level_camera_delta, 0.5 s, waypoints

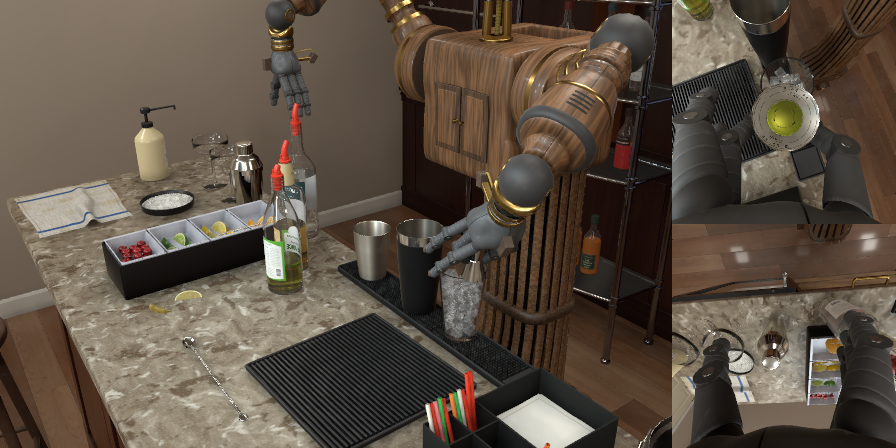R -149 463 1812, 0 100 0, 53 0 -85, 126, tips 0 -75 145, 23 74 147, 0 74 147, -23 74 147. L 220 549 1065, -16 81 57, 98 8 17, 18, tips 0 19 144, 23 -79 145, 0 -16 146, -23 -79 145. Camera 762, -2 41 91, 100 4 0

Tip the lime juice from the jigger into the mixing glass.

R500500500 L431499552499511526485t500481492i500500500m500528486r500500500
